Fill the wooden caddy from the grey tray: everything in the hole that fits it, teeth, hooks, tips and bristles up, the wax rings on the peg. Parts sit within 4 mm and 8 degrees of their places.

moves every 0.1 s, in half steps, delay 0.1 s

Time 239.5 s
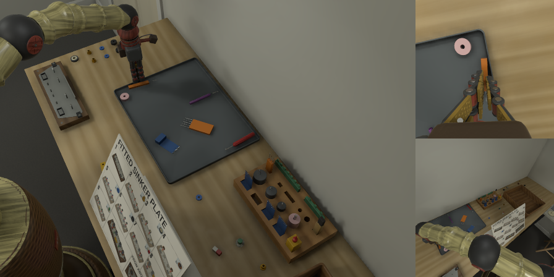C553 R427779530500600501464499593004e380662447

hold
hold
hold
R497512495
R494524493
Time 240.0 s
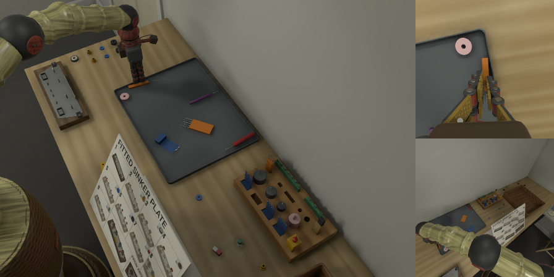C553 R428779530500600501464499593004e380662447

R494528493
R498518499
hold
R499504494
R503504485
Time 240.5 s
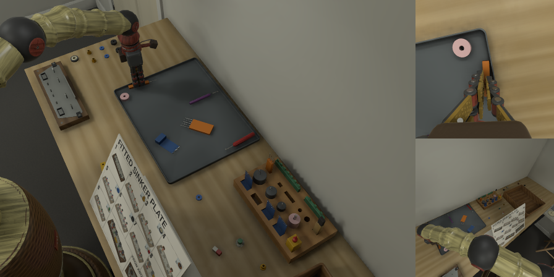C553 R427784529500600501464499593002e380664448

R506504474
R509504467
R509504467
R505504476
R501502485
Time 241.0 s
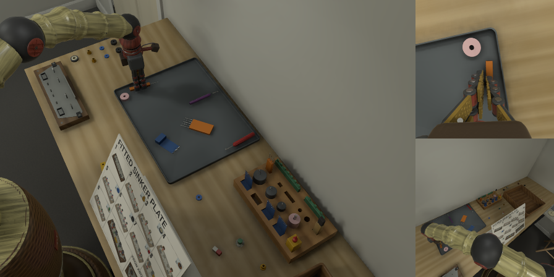C553 R429784524500600502464498593004e381662446

R499492494
R499480496498500500500
R505472503496500509500
R511470510492500518521
R521478518488500527500
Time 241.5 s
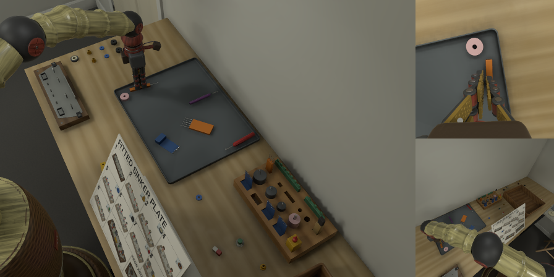C553 R430781524496600500464499593004e382661445

R523482521489500531500
R515488513493500522500
hold
hold
hold
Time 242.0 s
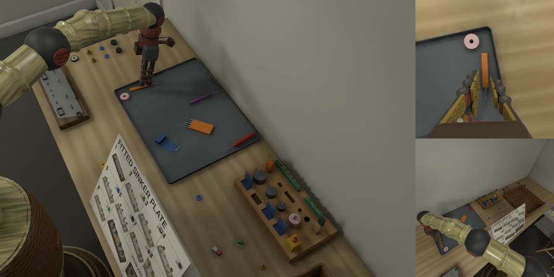C553 R434778528479598493464500593025e391674451

hold
hold
hold
hold
hold
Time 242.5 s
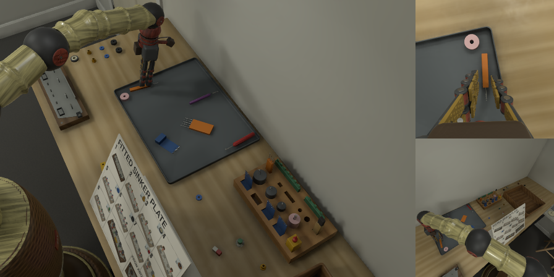C553 R434778528479598493464499593025e391674451

hold
hold
R500504498
R498514500
R498520500
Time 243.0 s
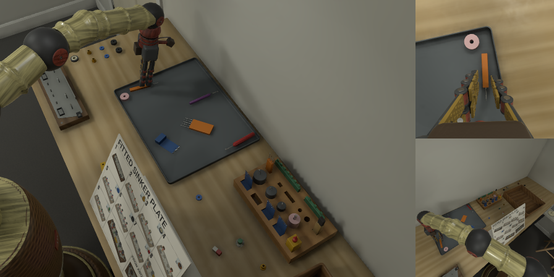C553 R434779528480598493464499593025e391674451

R498520499
R497518497500500500500
R497514497
hold
hold
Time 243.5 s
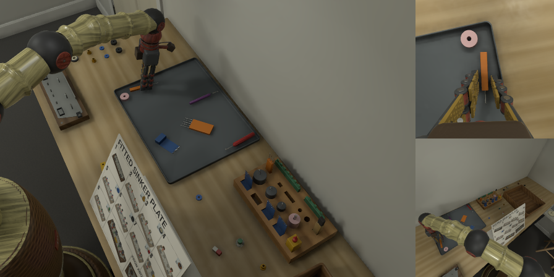C553 R434785528479598492464500593025e392678452

R499496496500500500475
hold
hold
hold
hold
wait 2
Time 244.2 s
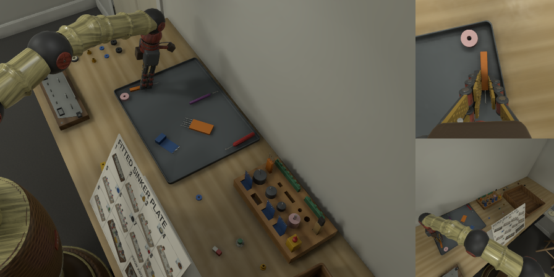C553 R434785528479598492464500593014e392678452

hold
hold
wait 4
R497494497
hold
hold
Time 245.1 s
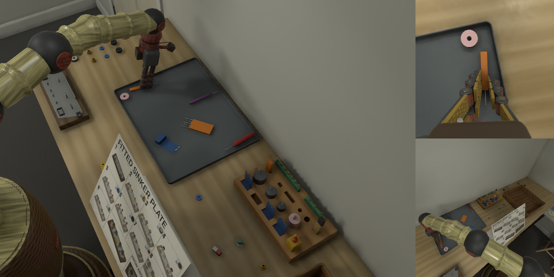C553 R434784528479598492464500593013e392678452

hold
R497488497495502497500
R497480497488506493500
R495472495473514482500
R494470493460522468500
R489472490450528452500
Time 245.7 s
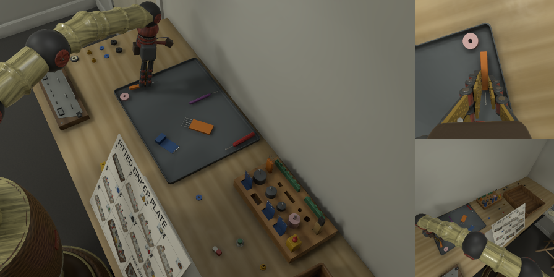C553 R433781528486597481471514595013e390679455

R489474490449530440500
R487476487455530430500
R489476486464526424500
R488474484475520418500
R490474484484516413500
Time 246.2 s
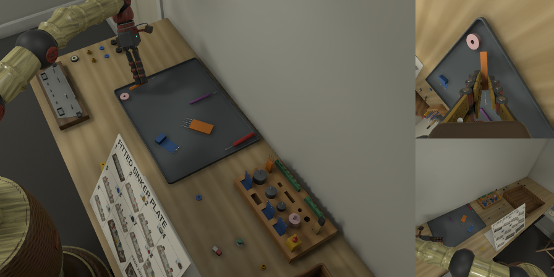C553 R432775526528580446515551584013e376690467

R492478483493510409500
R494482483503502409500
R498488484512494411500
R505492485519490415500
R507498488519488432500
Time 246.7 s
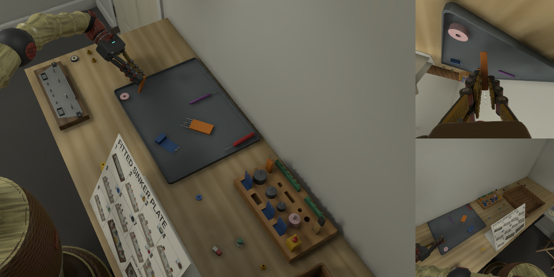C553 R431771522573541445550522584013e359691470

R504502493516488453500
R503500495509494475500
hold
Re499530494
hold
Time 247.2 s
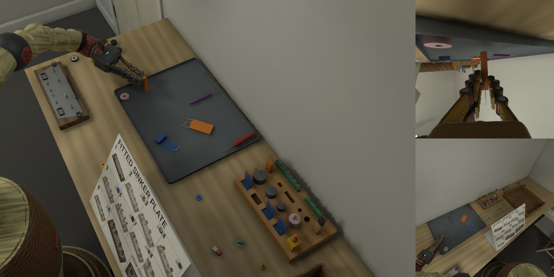C553 R432772522585523453549499587013e355694470

Re499524496
hold
hold
R500504498
R501510496
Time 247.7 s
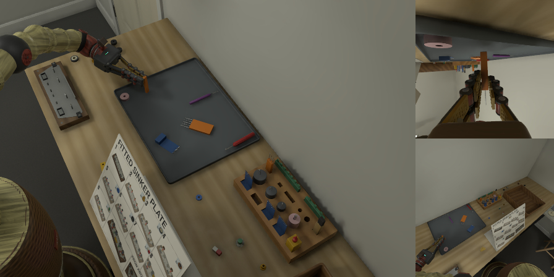C553 R432772521585523453549499587013e355696469

R501514496
R501510496500498500516
R499504496
hold
hold
